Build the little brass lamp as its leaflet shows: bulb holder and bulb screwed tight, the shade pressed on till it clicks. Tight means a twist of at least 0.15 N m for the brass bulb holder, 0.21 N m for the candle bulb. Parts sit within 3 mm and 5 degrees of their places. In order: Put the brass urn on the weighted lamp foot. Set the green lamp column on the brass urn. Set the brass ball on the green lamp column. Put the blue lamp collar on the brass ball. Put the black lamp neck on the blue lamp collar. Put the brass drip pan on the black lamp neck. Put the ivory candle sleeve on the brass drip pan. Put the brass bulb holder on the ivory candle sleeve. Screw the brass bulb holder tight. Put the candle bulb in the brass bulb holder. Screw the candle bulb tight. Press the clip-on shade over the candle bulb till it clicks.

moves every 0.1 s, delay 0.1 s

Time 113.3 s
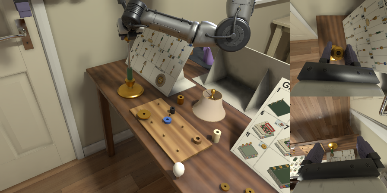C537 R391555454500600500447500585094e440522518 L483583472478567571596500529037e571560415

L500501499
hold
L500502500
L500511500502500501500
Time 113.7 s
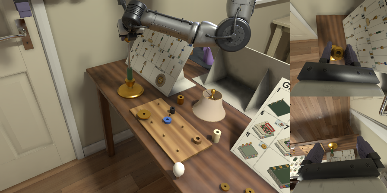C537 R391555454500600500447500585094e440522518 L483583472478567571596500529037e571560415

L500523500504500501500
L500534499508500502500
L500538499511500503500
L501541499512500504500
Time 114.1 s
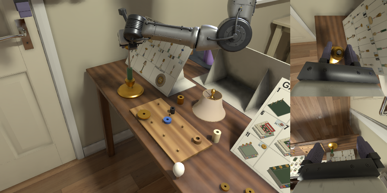C537 R391555454500600500447500585094e440522518 L483594472477560577596500529037e573561416

L501540499511500504500
L500539499507499502500
L500535499
L500526500500500500500
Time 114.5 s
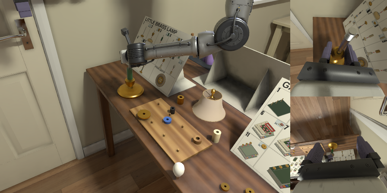C537 R391555454500600500447500585094e440522518 L483610472475548584596500529037e572561421

L500516500
hold
L500502499
hold
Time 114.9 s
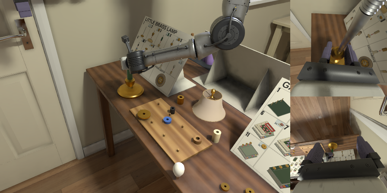C537 R391555454500600500447500585094e440522518 L483616472475548584596500529037e569561423

hold
L501501500500500500514
L501501500500500500512
hold
hold
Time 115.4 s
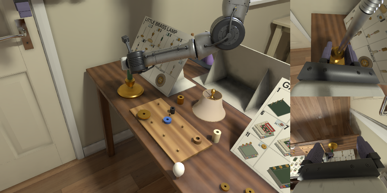C537 R391555454500600500447500585094e440522518 L483616472475548584596500529037e570562423

hold
hold
L500499498
L503497489
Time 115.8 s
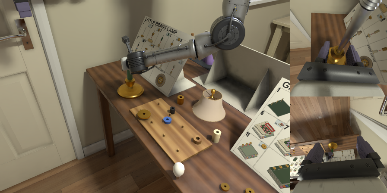C537 R391555454500600500447500585094e440522518 L484616472475548584596500529049e570562423

L506495477
L511495466499500500500
L516497461
L523505460498501499500
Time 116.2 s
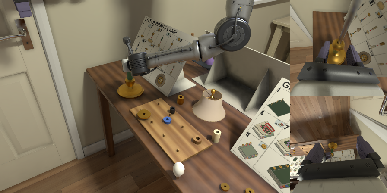C537 R391555454500600500447500585094e440522518 L486615464475549584596500529049e573561418

L529513460496502499500
L532517461495502499500
L532518461494503498500
L532518462494503498500
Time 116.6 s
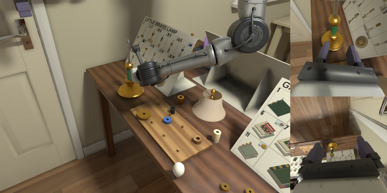C537 R391555454500600500447500585094e440522518 L497619447477553581596500527049e582559409

L532518461494502499500
L533518462495502499500
L533518462495502498500e514491481
L531518462494502498500
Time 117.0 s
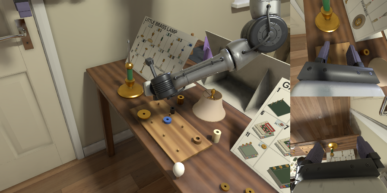C537 R391555454500600500447500585094e440522518 L511626431481560578597500524049e589556402

L529519462494502499500
L523522472496502499500
L515524483
L506519493499501500500
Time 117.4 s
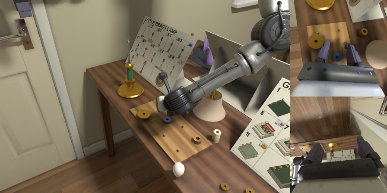C537 R391555454500600500447500585094e440522518 L523634416484566573598500521049e593553396

L502512497
L501506499
L500503500
hold
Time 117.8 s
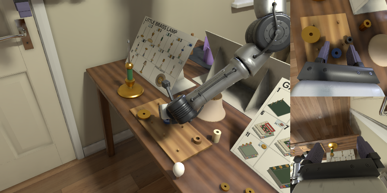C537 R391555454500600500447500585094e440522518 L525640414485567573598500520049e590554397

hold
hold
L500507500500500500495
L500514500
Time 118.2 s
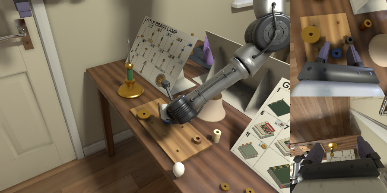C537 R391555454500600500447500585094e440522518 L525640414485567573598500520049e589554397

L499516501
L499514500
hold
L500503499
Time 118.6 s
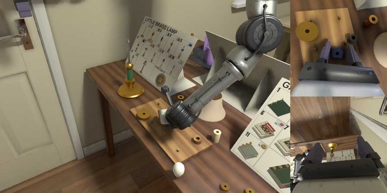C537 R391555454500600500447500585094e440522518 L525647415485566573598500520044e584555400

hold
hold
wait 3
L500500500500500500484
hold
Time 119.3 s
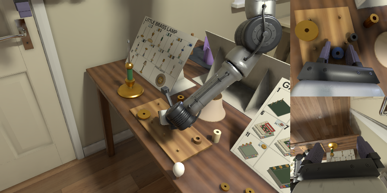C537 R391555454500600500447500585094e440522518 L525647414485567573598500520044e583556400

hold
hold
hold
L500500500500500500492
L500493501
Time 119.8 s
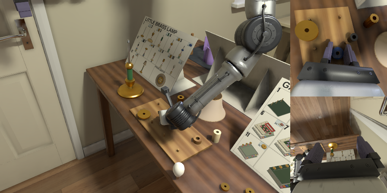C537 R391555454500600500447500585094e440522518 L525647414485567573598500520033e583556400

L500481501
L497470504
L492463511500499500500
L486460520
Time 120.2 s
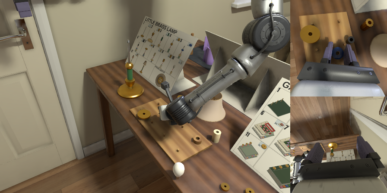C537 R391555454500600500447500585094e440522518 L524640415485567573598500520032e589554398

L482460527501499500500
L479460530501499500500
L478460531500498500500
L478460531
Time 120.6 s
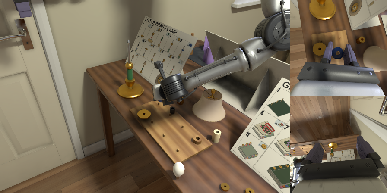C537 R391555454500600500447500585094e440522518 L517623425484567572598500522032e596552396

L479460531501499500500
L478460530501499500500e492502501
L478460530500498500500
L478460530
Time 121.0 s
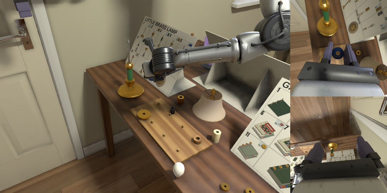C537 R391555454500600500447500585094e440522518 L508607438482567572597500524032e594553397

L479460532501499500500
L479460531501499501500
L479460530500498500500
L478464530
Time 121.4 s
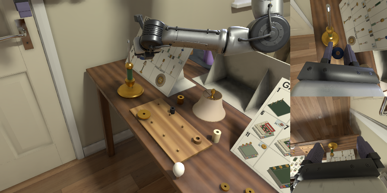C537 R391555454500600500447500585094e440522518 L499590450481567572597500526032e588555400

L478472531500499500500
L479482530
L481491528501499500500
L483498524
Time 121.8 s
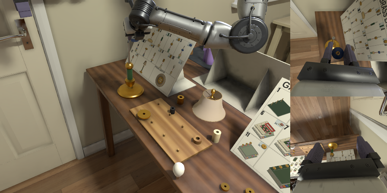C537 R391555454500600500447500585094e440522518 L490578463480567571596500528032e577558407

L485504521500499501500
L490508515
L495509508
L499507501
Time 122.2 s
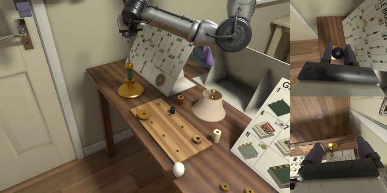C537 R391555454500600500447500585094e440522518 L484579472478567571596500529032e570560414

L500505499
hold
L500502500
hold
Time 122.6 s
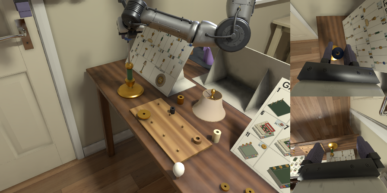C537 R391555454500600500447500585094e440522518 L483581472478567571596500529032e570560414

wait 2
L500500501500500500507
hold
L500503501
L500506500
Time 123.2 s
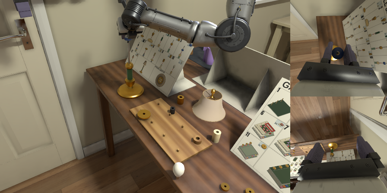C537 R391555454500600500447500585094e440522518 L483581472478567571596500529032e571560414

L500505500
hold
hold
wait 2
L500513500
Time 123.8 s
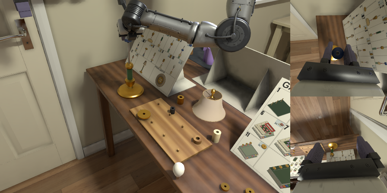C537 R391555454500600500447500585094e440522518 L483583472478567571596500529033e571560415

L500527500
L501538500
L500542500
L500542500
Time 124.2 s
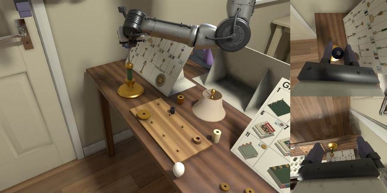C537 R391555454500600500447500585094e440522518 L483592472478567571596500529033e572561416

L500538500
L500528499
L500517499
L500508499
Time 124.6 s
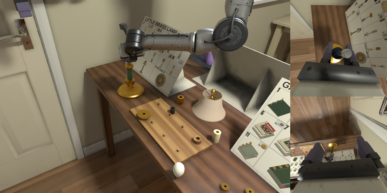C537 R391555454500600500447500585094e440522518 L483608472478567571596500529033e571561419

L500502500
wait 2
L500500500500500500514
L500500500500500500513
hold
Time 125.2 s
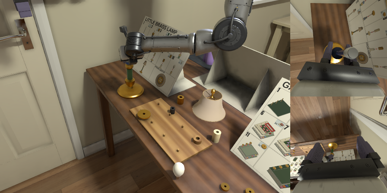C537 R391555454500600500447500585094e440522518 L483610472478567571596500529033e570561419

hold
hold
hold
L502499493
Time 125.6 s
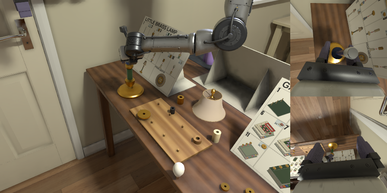C537 R391555454500600500447500585094e440522518 L483610472478567571596500529046e570561419

L506496481
L513495468500501500500e512495475
L519498461500504500500
L527506460500508500500
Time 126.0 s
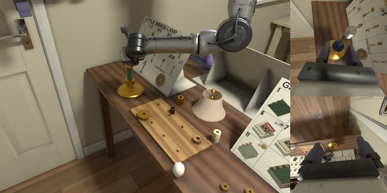C537 R391555454500600500447500585094e440522518 L486609465479567571596500529046e574560414

L536516465500513500500
L543522469500516499500
L545525470500517499500
L544525470500517500500
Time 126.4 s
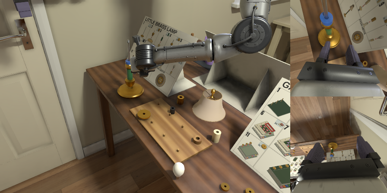C537 R391555454500600500447500585094e440522518 L500614450491567574599500512046e581557403

L545525470500517500500
L545524470500518500500
L545524469500518499500
L539526472500515499500
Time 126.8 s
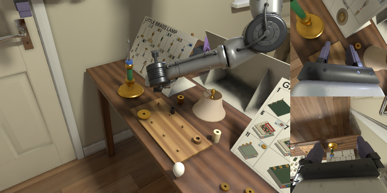C537 R391555454500600500447500585094e440522518 L519624438509567574599500488046e586553396

L531529478500512500500
L520526486500508500500
L508519494500504500500
L502511498
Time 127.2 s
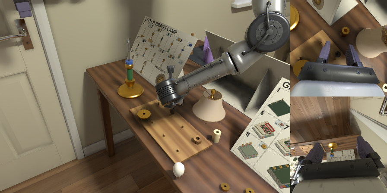C537 R391555454500600500447500585094e440522518 L532635429522567571595500470046e585553394

L500506500
hold
hold
hold
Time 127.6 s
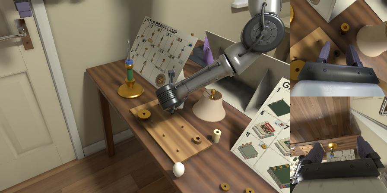C537 R391555454500600500447500585094e440522518 L533639428523567571595500469046e583553395

L500508500500500500486
L501516500
L500519500
L500516500
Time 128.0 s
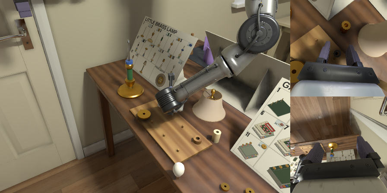C537 R391555454500600500447500585094e440522518 L533643428523566571595500469044e581554397

L500509499
L500503500
hold
hold
hold
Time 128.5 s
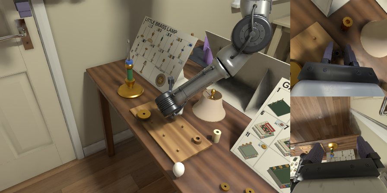C537 R391555454500600500447500585094e440522518 L533646428523567571595500469032e578555399

hold
L500500500500500500484
hold
hold
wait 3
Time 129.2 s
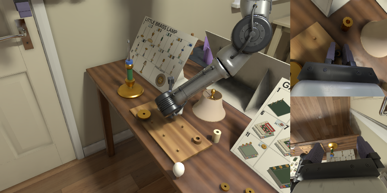C537 R391555454500600500447500585094e440522518 L533646428523567571595500469021e578555399

L500498500
L500487500500500500491
L499475501
L492464506500497500500
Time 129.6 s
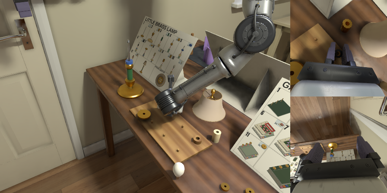C537 R390555454500600500447500585094e440522518 L533643429523567571595500469021e579555398

L484458514500494500500
L477456522500491500500e513495491
L473456525500490500500
L471456526501489500500
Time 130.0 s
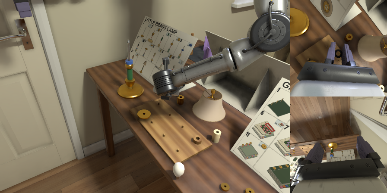C537 R391555454500600500447500585094e440522518 L526626435516568572598500478021e587552394

L471457526501489500500
L472457526501489500500
L471457526501489500500
L471457526500489500500
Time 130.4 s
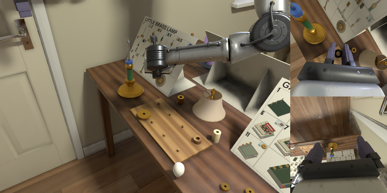C537 R391555454500600500447500585094e440522518 L514607445505567574600500493021e588552394

L471456526500489500500
L472456526501489500500
L472457526501489500500
L471460526500490500500
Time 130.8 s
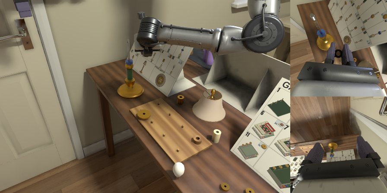C537 R391555454500600500447500585094e440522518 L502589456493567574600500509021e584555398

L470464526500490500500
L471476525500491501500
L474488524500492501500
L477499522500494500500
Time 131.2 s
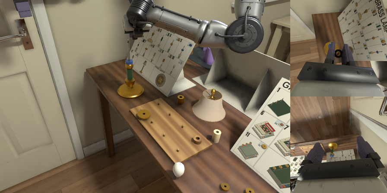C537 R391555454500600500447500585094e440522518 L490577466483567572597500523021e575558405

L481504518500495500500
L488508511
L496509504
L500507500500499500500
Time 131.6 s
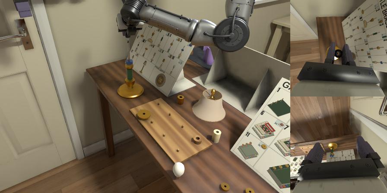C537 R391555454500600500447500585094e440522518 L483579473479567571596500528021e569559412

L500504499
L500502500
hold
L500500500
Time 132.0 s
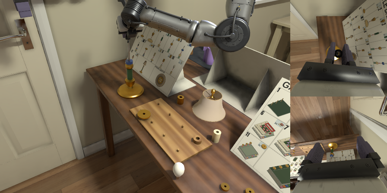C537 R391555454500600500447500585094e440522518 L483580473478567571596500529021e570560413

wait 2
L500501500500500500507
L500502500
L501504500
L501506500
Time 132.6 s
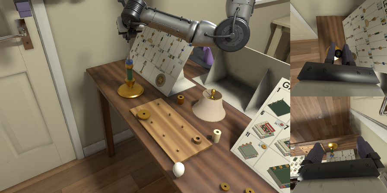C537 R391555454500600500447500585094e440522518 L483581473478567571596500529021e570560413

L500505500
hold
hold
L500500500
hold
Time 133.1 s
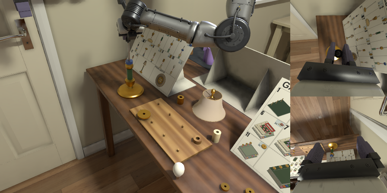C537 R391555454500600500447500585094e440522518 L483583473478567571596500529021e570560413

hold
L500511500
L500524500
L501534501
L501538501
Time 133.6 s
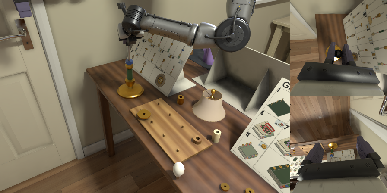C537 R391555454500600500447500585094e440522518 L483589473478567571596500529021e570560414

L500538500
L500533499
L500523499
L500514500
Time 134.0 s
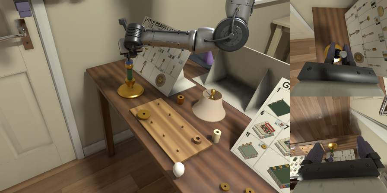C537 R391555454500600500447500585094e440522518 L483604473479567571596500529021e571561417

L500507500
hold
hold
L500500500500500500540
L500500500500500500540
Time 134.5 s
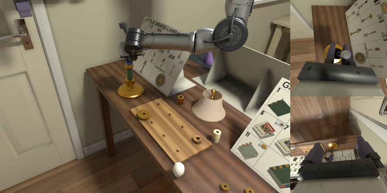C537 R391555454500600500447500585094e440522518 L483606473478567571596500529021e570561418

L500500500500500500540
L500500500500500500540
L500500500500500500540
L500500500500500500540
hold
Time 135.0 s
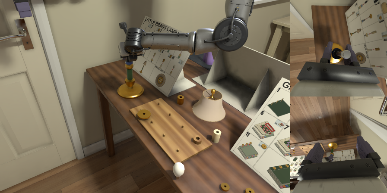C537 R391555454500600500447500585094e440522518 L483606473478567571596500529039e570561418

hold
hold
hold
L501500498
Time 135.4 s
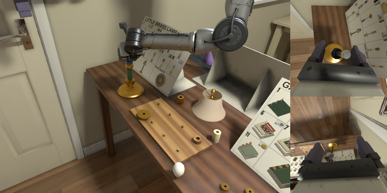C537 R391555454500600500447500585094e440522518 L483606473478567571596500529070e570561418

L504497488
L507495476
L510497465
L512501460500501500500e512493472
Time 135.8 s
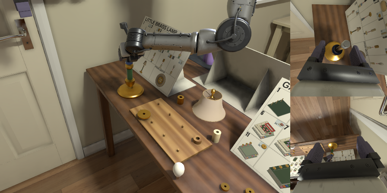C537 R391555454500600500447500585094e440522518 L485605468478567571596500529070e573560414

L514513458500502500500
L513524458500502500500
L514531460500502500500
L514532461500503500500
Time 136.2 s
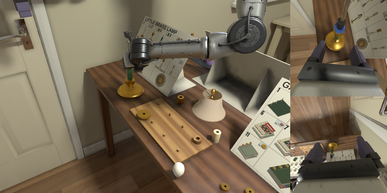C537 R391555454500600500447500585094e440522518 L490610451480567572596500527070e577558405

L514532460500503500500
L514532459500503500500
L514533460
L513533462500502500500
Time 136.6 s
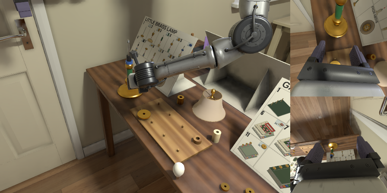C537 R391555454500600500447500585094e440522518 L496623434483567573597500523070e577556400

L510532472
L506529483499502500500
L503521493
L501513497
